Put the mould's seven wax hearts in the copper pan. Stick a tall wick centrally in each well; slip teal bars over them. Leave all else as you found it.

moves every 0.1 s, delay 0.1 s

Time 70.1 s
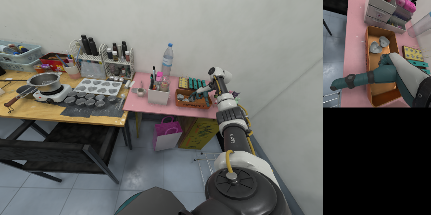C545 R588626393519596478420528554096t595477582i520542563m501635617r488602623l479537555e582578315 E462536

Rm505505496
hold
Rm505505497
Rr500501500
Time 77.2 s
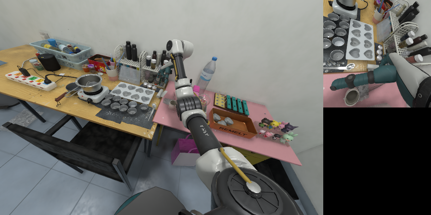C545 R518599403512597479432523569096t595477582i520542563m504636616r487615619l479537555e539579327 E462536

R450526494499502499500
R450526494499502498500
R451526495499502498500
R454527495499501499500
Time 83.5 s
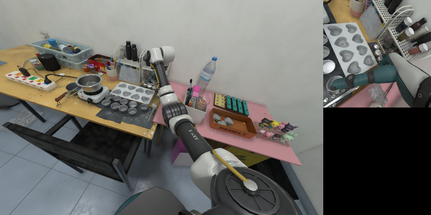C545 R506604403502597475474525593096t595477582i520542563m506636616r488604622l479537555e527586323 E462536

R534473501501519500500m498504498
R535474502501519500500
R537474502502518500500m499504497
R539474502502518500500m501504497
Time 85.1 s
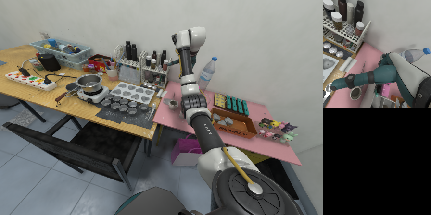C545 R543581407488598483536520591096t595477582i520542563m502635617r488602622l479537555e544576328 E462536

Rm504505496 B509513476
Rm505505496 B516524458
B522531445
Rm505505497 B524534439
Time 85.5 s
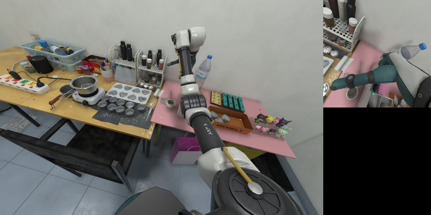C546 R543581406488598483536520591096t595477582i520542563m504636616r488603622l479537555e541576327 E462536

Rm504504497 B524533441
Rm503504498 B520528449
Rm501504497 B514519465
Rm500505497 B505508485
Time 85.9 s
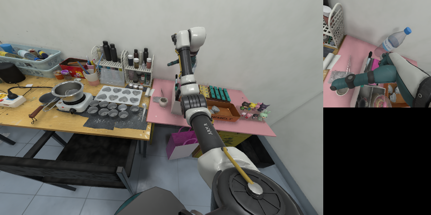C545 R544581407489598483536520591096t595477582i520542563m506635616r488604622l479537555e544576328 E462536

Rm499506496
Rm498506496
hold
Rm501504497
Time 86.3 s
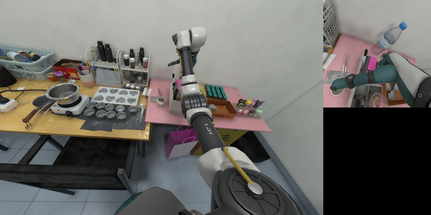C545 R544581407488598483536520591096t595477582i520542563m503637616r488604622l479537555e544576328 E462536

Rm504503497
Rm505503497
Rm505503498
Rm504504498
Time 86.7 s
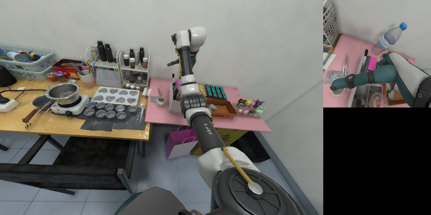C545 R543581407489598483536520591096t595477582i520542563m504636616r488603622l479537555e544576328 E462536

Rm503503498
hold
R501498498500501500500m501505497
R505500499500503500500m499505497
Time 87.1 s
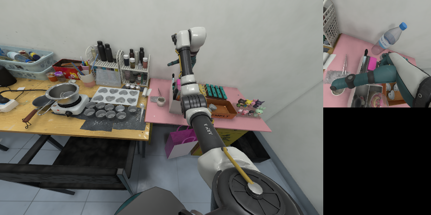C545 R543581407488598483536520591096t595477582i520542563m506635617r488603622l479537555e543576328 E462536

R511502501500507500500m498505497
R519506502500512501500m498506496
R525508502500517501500
R529510501500519501500m502505496
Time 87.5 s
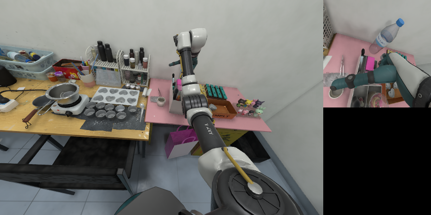C545 R547583407486598484544520588096t595477582i520542563m502636616r488603622l479537555e545576328 E462536

R530511501500520501500m505503497
R530511500500520501500
R529510498500520500500m505503498
R529510497500520500500
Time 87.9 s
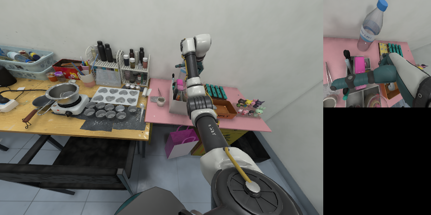C545 R559588409481597488565522572096t595477582i520542563m504636616r488603622l479537555e550577327 E462536

R529510496500520500500m503503498
R530510495500520501500m502504498
R529510493500520501500m500504497
R529510492500520501500m499505497
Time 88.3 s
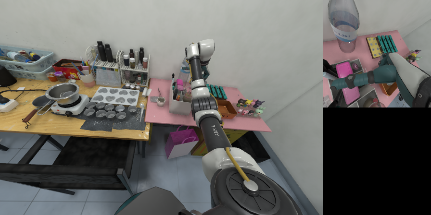C546 R571593408478597494583522551096t595477582i520542563m505635617r488603622l479537555e555577326 E462536

R528510492500520500500m498506496
R528509491500520500500
R527509490500519501500
R527509489500520501500m503505496
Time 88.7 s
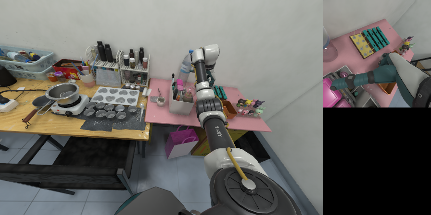C546 R582597406476597500594523526096t595477582i520542563m502636616r488603622l479537555e560577325 E462536

R527509489500520501500m505504497
R525508488500520501500
R524508487500520501500m505504497
R523508486500520500500
